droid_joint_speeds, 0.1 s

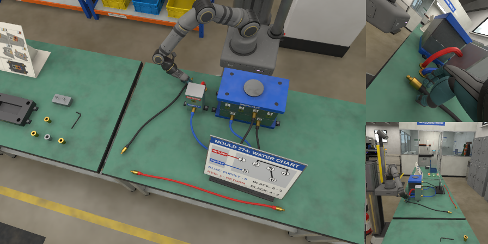R joints 63 50 6 87 30 79 -139, 325 -250 16, -3 20 -98, 38 91 18, 29, tips 13 19 104, 18 61 105, 3 61 105. Torso joints 582. Base. Camera 1067 21 1268, -37 -17 -91, -27 96 -7

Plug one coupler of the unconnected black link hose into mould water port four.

[0.00, 0.00, 0.00, 0.00, 0.00, 0.00, 0.00, 0.64, -0.001, 0.009, -0.001, 0.000, -0.009, 0.000, 0.000, 0.000, 0.000, 0.000, 0.000, 0.000, 0.00]
